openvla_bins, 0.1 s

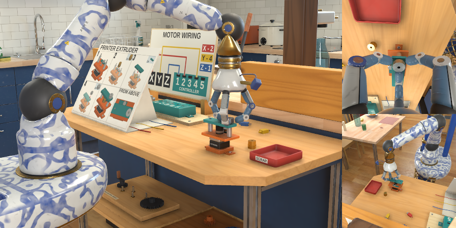R 156 24 1195, 2 98 22, -98 6 -16, 32, tips 0 -24 133, 20 12 132, -21 12 133. Base. Camera 375, -3 -98 -22

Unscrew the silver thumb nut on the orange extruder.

128 128 128 127 132 129 57 128 128 128 128 128 128 128 128 128 128 128 128
